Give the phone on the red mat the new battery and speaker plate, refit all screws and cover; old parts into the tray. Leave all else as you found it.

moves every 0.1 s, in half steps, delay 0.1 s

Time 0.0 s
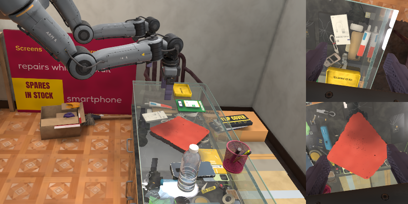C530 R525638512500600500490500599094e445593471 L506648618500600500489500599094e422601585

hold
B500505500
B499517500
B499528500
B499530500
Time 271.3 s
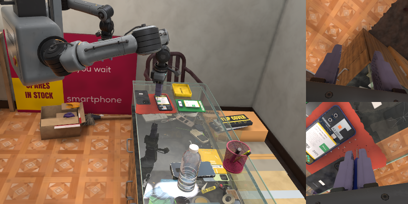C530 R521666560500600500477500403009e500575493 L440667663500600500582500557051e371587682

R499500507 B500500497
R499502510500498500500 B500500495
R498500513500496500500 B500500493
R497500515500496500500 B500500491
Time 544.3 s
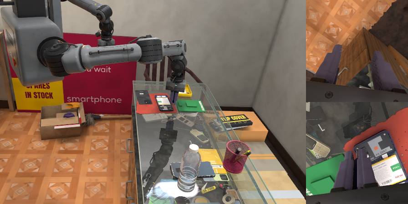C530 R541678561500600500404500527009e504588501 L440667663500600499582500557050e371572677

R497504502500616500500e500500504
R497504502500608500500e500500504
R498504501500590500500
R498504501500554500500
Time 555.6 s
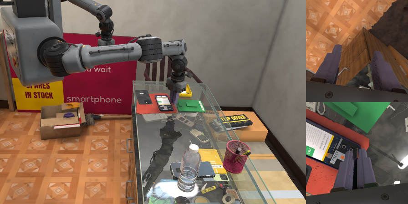C530 R542678563500600500568500426009e504588503 L440667663500600499582500557050e371572677

R500504496500618500500e501502497
R500504496500618500500
R498504497498620501500e500500500
R498504497498618501500
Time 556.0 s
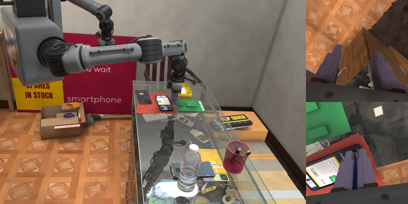C530 R542678562500600500484500401009e504589502 L440667663500600499582500557050e371572677

R496504498498618501500e499498498
R496504498500618500500e499496498
R496504498500618500500e500498500
R496504498500620500500e501502497
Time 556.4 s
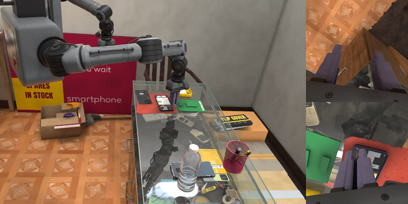C530 R542678561500600500413500451009e504588502 L440667663500600499582500557050e371572677

R495504498500618500500e501500502
R496504500500618500500
R496504500500618500500e501504502
R497504499501616502500e499494503
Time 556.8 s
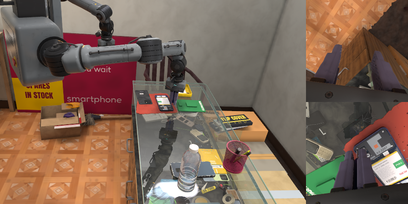C530 R541678561500600500408500538009e504589501 L440667663500600499582500557050e371572677

R498504501501608502500e499496503
R498504501500592500500
R498504501498554501500
hold
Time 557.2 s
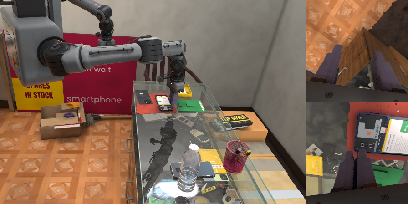C530 R541678562500600500462500593009e504588502 L440667663500600499582500557050e371572677

R497504499500504500500
hold
hold
R499504498
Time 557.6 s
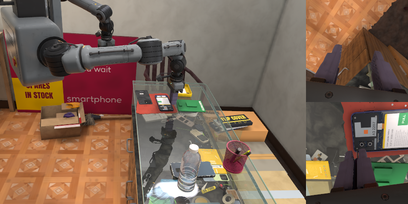C530 R541678562500600500470500595009e504589502 L440667663500600499582500557050e371572677

hold
hold
hold
R497492499500498500500
